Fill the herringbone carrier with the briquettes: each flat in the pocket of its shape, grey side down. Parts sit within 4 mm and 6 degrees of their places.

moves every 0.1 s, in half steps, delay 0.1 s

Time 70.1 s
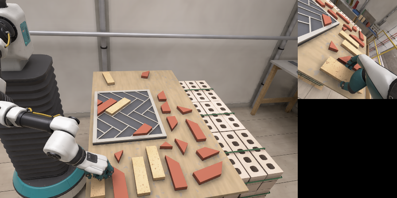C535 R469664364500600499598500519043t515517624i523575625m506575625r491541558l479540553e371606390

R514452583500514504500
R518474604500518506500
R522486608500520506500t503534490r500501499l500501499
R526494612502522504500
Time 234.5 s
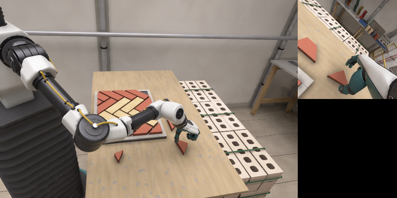C535 R559662413500600500594500535066t515506625i524587626m506587626r490540566l479539559e466610362

R498510502
R498524500t500504500i500496500m500495500
R498532500t500504500i500496500m500495500
R498530502t500504500i500495500m500495500
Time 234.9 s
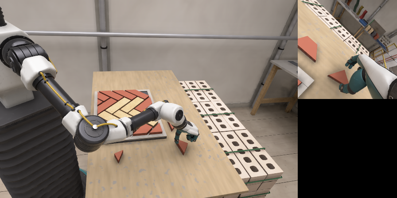C535 R559666413500600500594500535057t515510625i524583626m506582626r490540566l479539559e465614365

R498522502t500504500m500494500
R496514502t500504500i500495500m500494500
Rt500504500i500495500m500494500
R496500500t500504500i500494500m500494500
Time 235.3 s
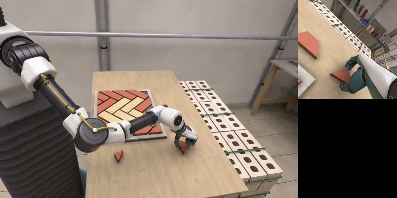C535 R559671413500600500594500535046t515515625i524577626m506574626r490540566l479539559e464617367

Rt500504500i500494500m500500499
Rt500505500i500494500
R498496502t500503499i500497499m500497499
Rt501512498i499494499m500492499r500500498l500501498
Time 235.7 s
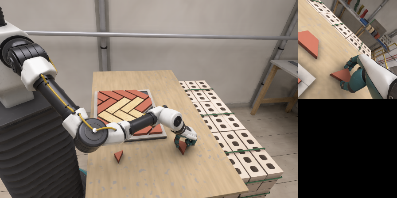C535 R559671413500600500594500535039t515518625i524572626m506573625r490540566l479539559e464617367

Rt502519495i499491497m500489497r500500497l501500497
Rt501519496m500491498r500500497l501500497
R498494500t501514497i499493498m500493498r500500497l501500497
R498482502r500500497
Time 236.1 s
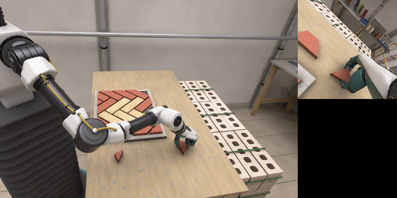C535 R559671413500600500594500535036t515520624i524571625m506570625r490540563l479539556e464617367

R498464502r500500497l500500498
R493446508r500500497l500500498
R489438519498498500500t501515498l500501498
R476444546498492502500t501517496i498492498m500491497r500501497l500501498
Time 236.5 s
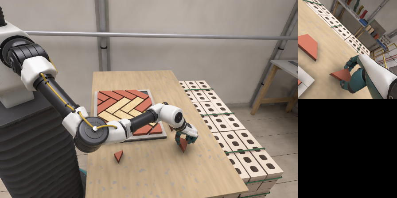C535 R559664414500600500594500535036t515519624i524571625m506570625r490540559l479539554e466611363

R468454576498488504500t501520496i498491498m500490497
R459474593498486506500i498490498l500501499
R456488603498484506500r500501499l500501499
R456496605498482504500
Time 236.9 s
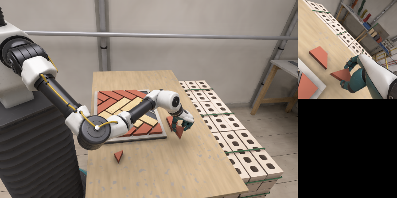C535 R553657427498600499591503542035t516520624i524571625m506570625r490541557l479540552e467616370

R456496605498482504500
R454496603498484506500i499490498r499501499l500501500
R454496603498484506500
R454496603498484504500
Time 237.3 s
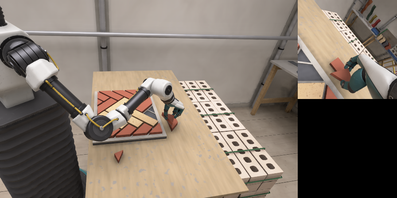C535 R543656451494600496584507554035t516520624i524571625m506570625r490542556l478542551e464632397

R456496603498484504500
R456496601496484504500
R454496603496484504500
R454498603496484504500
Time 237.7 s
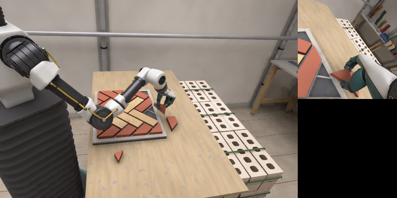C535 R533656473492599493577511563035t515520624i524570625m506570625r490542556l478542551e458636421

R454496603498482504500
R454496601498482504500
R454496601496484504500
R454496603496484502500
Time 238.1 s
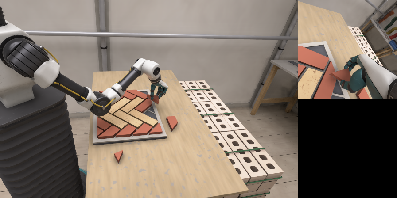C535 R524657494490599489568515572035t515520624i524570625m506570625r490542556l478542551e453632441

R454498603498484502500
R457502595498486502500
R459504585496486502500m500489496r500501500
R467504568498488502500
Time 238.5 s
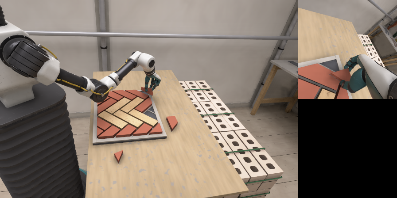C535 R515657515489598485559519579035t515520624i524570625m506570625r490542556l478542551e447625456

R476504546500492502500
R488500523
hold
R498496500500500498500
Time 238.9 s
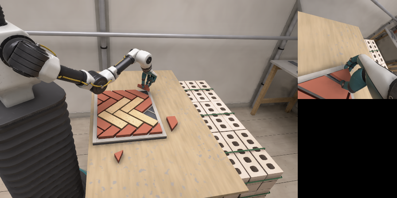C535 R511659524489598483555520581035t515520624i524570625m506570625r490543556l478542551e446622460

hold
R496496500
R496496500
R496504500
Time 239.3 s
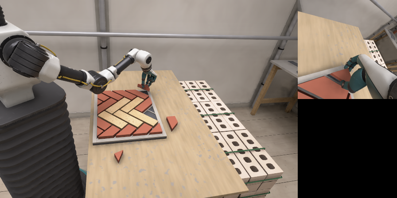C535 R511659524489598483555520581035t515520624i524570625m506570625r490543556l478542551e446622460

R496514498498498502500
R496520498
R498520498498498500500
R498520500
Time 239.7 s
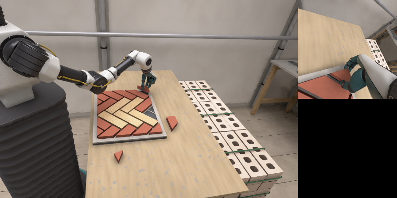C535 R511663524489598482553521582035t515520624i524570625m506570625r490543556l478542551e446622460

R498516502
R498510502
R498506502
hold
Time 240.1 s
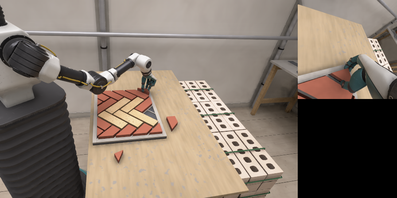C535 R511667524489598482553521582035t515520624i524570625m506570625r490543556l478542551e446622460

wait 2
Rt500510498i499495499m500495498
R498492500t500501500i500499500m500499500
R498480500t500498500i500502500m500502500
R500466496500502500500t500496500i500504500m500504500
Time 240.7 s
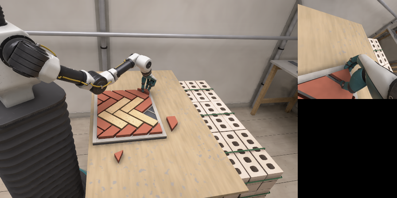C535 R512666524489598482553521582038t515518624i524571625m505571625r490543556l478542551e446622460

R507456481502506500500t500491500i500512500m500512500r500499502l500499501
R519456459502512498500t500484500i500520500m500520500r500500504l501498505
R533466434504520496500t500487500i499516500m501516500r500499504l500499503
R545476415504526496500t500493500l501498504
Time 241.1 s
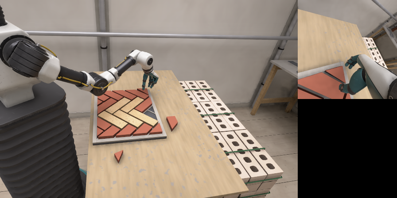C535 R516658516489598485561519577071t515504625i524590626m506589625r490542560l478540555e448625456

R549488405506530494500r500497504l501498503
R552492402506532494500r500498504l501499504
R549496403504532494500r500499504l500500502
R552496402505532492500l500500502
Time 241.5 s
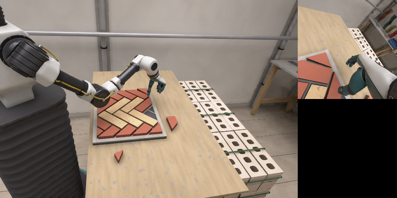C535 R528656496490599492577513562074t515502625i523592626m506591625r490540564l479539558e453632441

R552498402505532492500r500500502
R552496402505532492500
R552498402505532492500
R552504402503530492500
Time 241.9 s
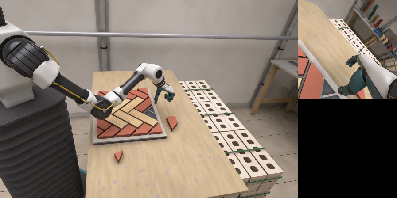C535 R538657478494600497589507545074t515502625i523592626m506591625r490540566l479539560e457635428

R547512409503528492500
R542518419503526492500
R531518438500520494500
R521514455500516496500
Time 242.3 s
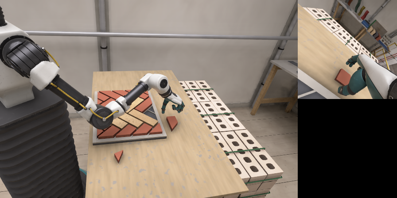C535 R548660460498600500596502527074t515502625i523592626m506591625r490540566l479539560e461635413

R510508479
hold
hold
hold
R494484506500498498500t500504500i500496500m500495500
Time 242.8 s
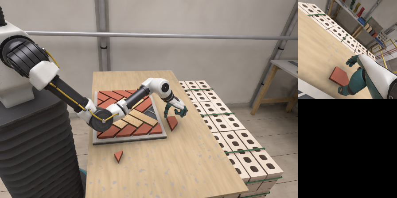C535 R551662456499600500598501522074t515502625i523592626m506591625r490540566l479539560e461635409

R487474513500496498500
R476470530500490500500t500504500i500496500m500495500
R466476548500484500500t500504500i500496500m500495500
R455482565500478500500t500504500i500496500m500495500
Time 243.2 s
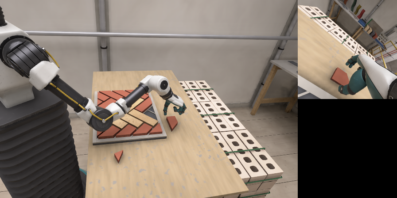C535 R548658460500600500596500527066t515506625i523587626m506586625r490540566l479539560e460636412

R446488578500474500500t500504500i500496500m500495500
R441492586500472500500t500504500i500495500m500495500
R439496590500470500500t500504500m500495500
R437496592500470500500t500504500i500495500m500495500
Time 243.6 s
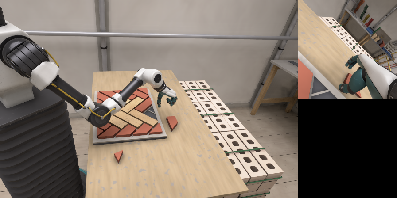C535 R537657477500600500590500545055t515511625i523582626m506579625r490540566l479539560e454638424

R437496590500470500500t500504500i500495500m500495500
R437496590500470500500t500504500i500495500m500495500
R439496588500470500500t500504500i500495500m500495500
R439498590500470500500t500504500i500495500m500495500
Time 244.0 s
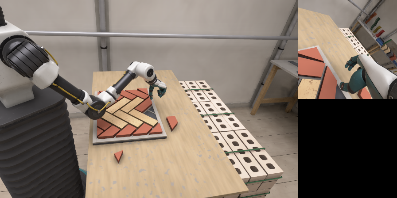C535 R524656496500600500577500563044t515515625i523576626m506573625r490540566l479539560e446639438

R439498590500470500500t500505500i500495500m500495500
R437498590502470500500t500505500i500495500m500495500
R437498590502470500500t500505500i500495500m500495500
R442502584500472500500t500505500i500494500m500495500
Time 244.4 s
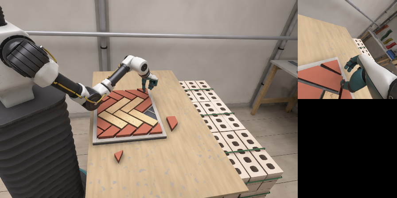C535 R511657515500600500562500579032t515521625i523569626m506567625r490540566l479539560e439635450

R448506574500476500500t500505500i500494500m500495500
R460508557500482500500t500505500i500494500m500495500
R471504540502486500500t500505500i500494500m500495500
R482500521t499506500i500494500m500495500
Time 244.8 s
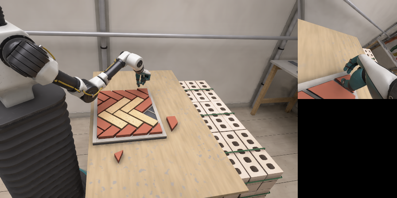C535 R502659529500600499548501588019t516527625i523562626m506560625r490540566l479539560e435632458

Rt499506500i500495500m500497500
Rt500506500
Rt500506500
Rt500505499i500498499m500498499
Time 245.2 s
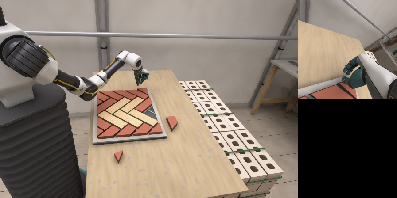C535 R501659531500600500546500589007t515534625i523556626m506557625r490540566l479539560e434632458

Rt500502500i501500500m500499500
R498498498i500501500m500500501
Ri500501500m500501500
hold
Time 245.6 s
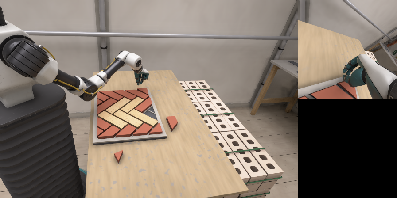C535 R501659531500600500546500589004t515537625i524556625m506556626r490540566l479539560e434632458

hold
R500504500
R504510500
R506514500500498498500
R504514502
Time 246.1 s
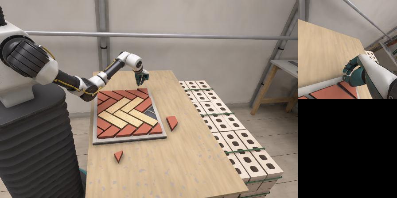C535 R501661531500600500546500589004t515537625i524556625m506556625r490540566l479539560e435632457

R500516502
R498512500
R498508500
R498504500
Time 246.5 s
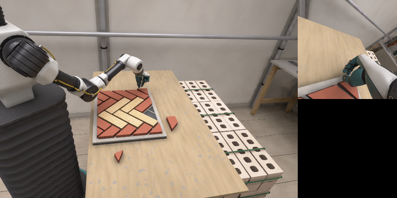C535 R502664531501600500546499589004t515537625i524556625m506556625r490540566l479539560e435632457

R498500498
hold
R498496494
R499496492
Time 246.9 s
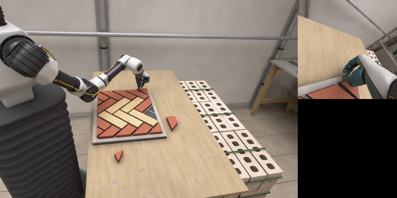C535 R503665531501600500546499589004t515537625i524556625m506556625r490540566l479539560e435632456

R499498492
R499498492
R499496492
R499494492
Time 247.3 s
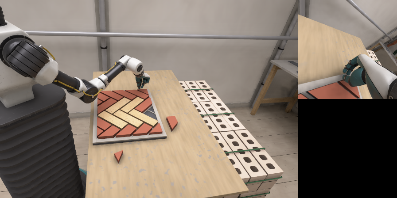C535 R503665529501600500546500589004t515537625i524556625m506556625r490540566l479539560e435633455

R498496494
R498496498
R496490506
R495482512
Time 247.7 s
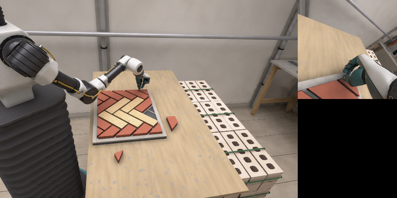C535 R503665528501600500546500589003t515538625i524556625m506556625r490540566l479539560e435633455

R495472512
R496470504
R496474500
R498480500
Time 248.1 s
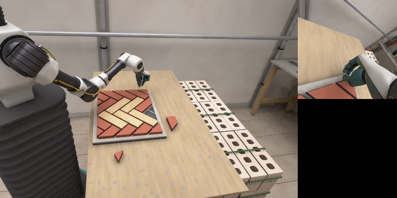C535 R503660530501600500546500589004t515537625i524556625m506556625r490540566l479539560e436632457

R498488500
hold
hold
R503492490500504500500t500494499i500506500m500506500
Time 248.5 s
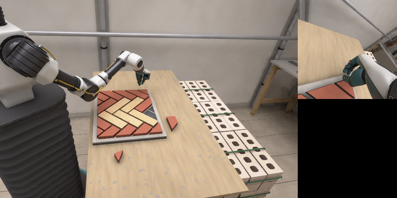C535 R503659530501600500546499589004t515537625i524556625m506556625r490540566l479539560e436632457

R512488477500508500500t500482499i500518500m500518500
R521486461500512500500t500472500i500524501m500524501
R530488450500516500500t500471500i500528500m500526501
R539492437500522500500m500519500
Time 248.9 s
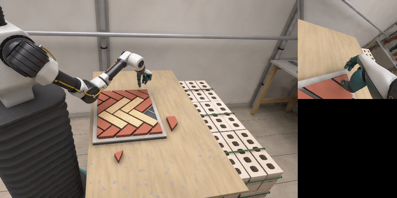C535 R507657523500600500553499585055t515511625i524581626m506581626r490540566l479539560e438634453

R546496425500526500500
R550496418498528500500
R553496414498528500500i500501500
R553496412500530500500
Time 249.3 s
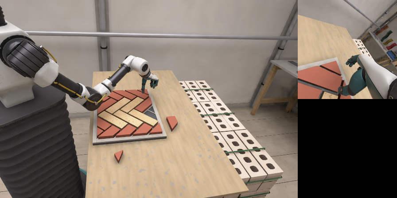C535 R518657506500600500569500573074t515502624i524591625m506592625r490540566l479539560e444637443

R553498410500530500500
R553496410500530500500
R555496412500530500500
R555496412498530500500
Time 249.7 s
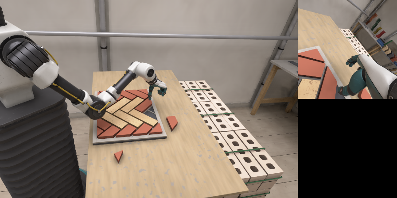C535 R529657489500600500582500558075t515502624i524591625m506592625r490540566l479539560e449639432

R555496412498530500500
R553500414500530500500
R553506414500530500500
R548512419500526500500
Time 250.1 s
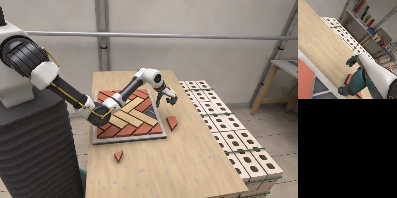C535 R543658468500600500593500536075t515502624i524591625m506592625r490540566l479539560e458637416

R541518429500524500500
R532518446498518498500
R521512463498512498500
R509506481
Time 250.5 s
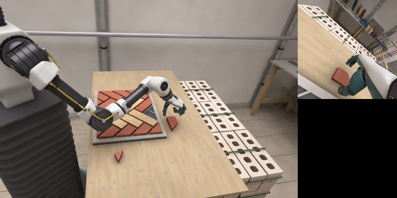C535 R550662456500600500597500523075t515502624i524591625m506592625r490540566l479539560e461635409

R500498494500502500500
R496496500
hold
R496500500t500507500i500495500m500495500
R498510500
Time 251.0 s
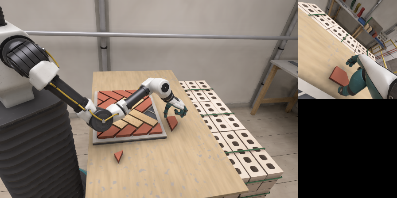C535 R551662455500600500597501522074t515502624i524591625m506591625r490540566l479539560e461635408

R498524502t500506500i500495500m500495500
R496532502500502498500t500505500i500495500m500495500
R496530500t500505500i500495500m500495500
R498522500t500505500i500495500m500495500
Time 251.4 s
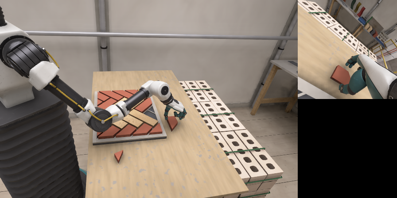C535 R551668456500600500598500522059t515510624i524584625m506584625r490540566l479539560e459637409

R498514500t500504500i500495500m500495500
Rt500504500i500495500m500495500
Rt500504500i500495500m500495500
Rt500504500i500495500m500495500
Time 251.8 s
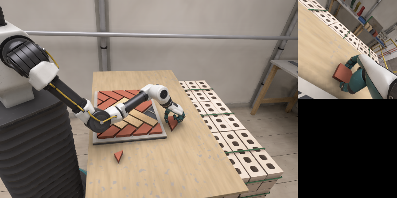C535 R551671456500600500598500521048t515515624i524578625m506578625r490540566l479539560e459637409

Rt500505500i500497500m500497499
Rt501519497i499492499m500492498r500501498l500501498
Rt502531492i499486497m500486495r500500497l501500497
Rt503534490i498484496m499485495r500500497l501501497
Rt503535490i498481496m499482495r500500497l501501497
Rt503534490r500500497
